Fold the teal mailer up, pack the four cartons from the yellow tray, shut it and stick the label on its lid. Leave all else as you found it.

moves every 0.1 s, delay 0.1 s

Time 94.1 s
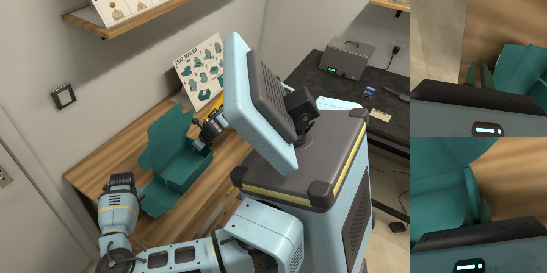C545 R487739475460588527557500582009e571672501 L433739388500600500557500582012e449673314

L507496511500500500504
L507490511
L508484512500501500512
L509482513
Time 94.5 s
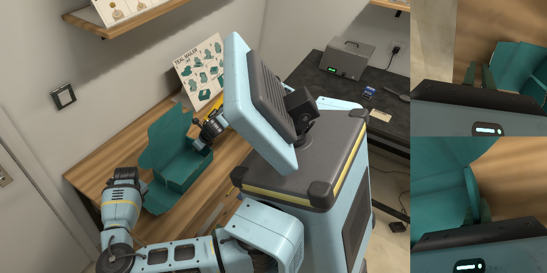C545 R487739475460588527557500582009e571672501 L435734391500600500557500582023e448672317

L510482514500500499508e498491509
L509482513e498490509
L508482512500500500507
L509483513
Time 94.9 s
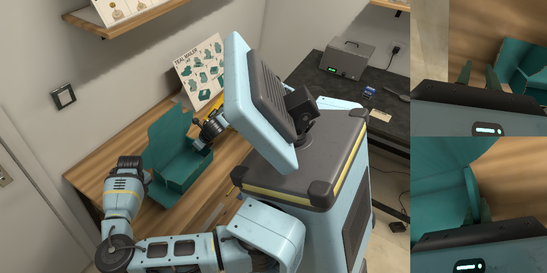C545 R487739475460588527557500582009e571672501 L439727397500600500557500582038e447669321

L510483515500501500509
L510484516
L510485516501500501506
L511487517503500503500
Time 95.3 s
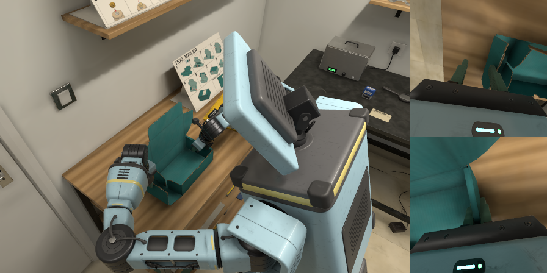C545 R487739475460588527557500582009e571672501 L444719403499600500558500582053e447666327

L511490516503500504500
L507494510
L502498504
hold
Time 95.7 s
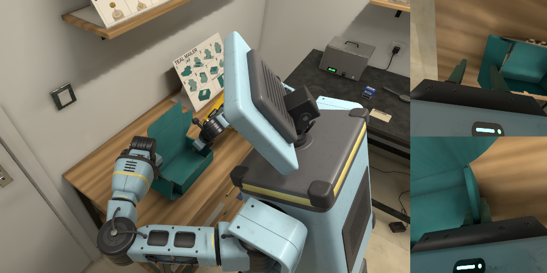C545 R487739475460588527557500582009e571672501 L447716408495600503558500582053e447665330

hold
L505498508502500502506
L511496516504500504513
L514497520504500505500e501497514
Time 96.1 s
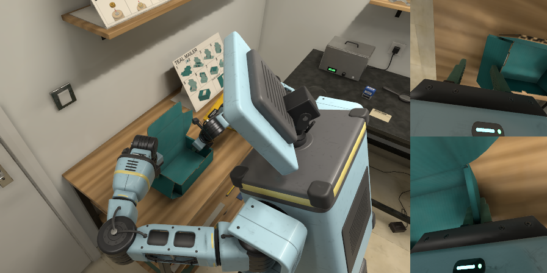C545 R487739475460588527557500582009e571672501 L449715411492600506558499582066e447665332

L513499520504500506507e501497515
L513502519504500506500e501499513
L513506518504500506506
L512509518504501505500
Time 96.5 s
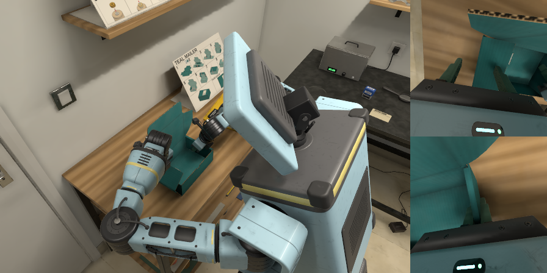C545 R487739475460588527557500582009e571673501 L455716419483598512557500582078e448665338

L511512516504501505500
L509516514504500506500
L507517511504500506500
L503517507504500506500
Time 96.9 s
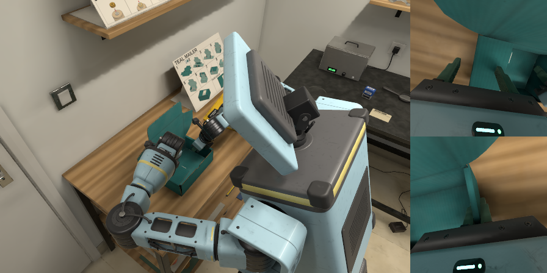C545 R487739475460588527557500582009e571673501 L459722425475595518558500582078e449669343

L499516504503500505494
L498515503504500505500
L498515503504500506489
L498515501504500506500
